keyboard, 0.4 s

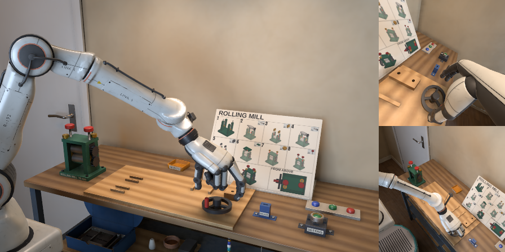R 92 515 1039, 7 98 16, 91 0 -42, 115, tips 21 -2 177, 34 135 179, 9 134 178, -14 57 93, -30 56 85. Base. Camera 609, 0 28 96, 100 0 0

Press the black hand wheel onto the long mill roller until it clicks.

> a2 f25 w3 q2
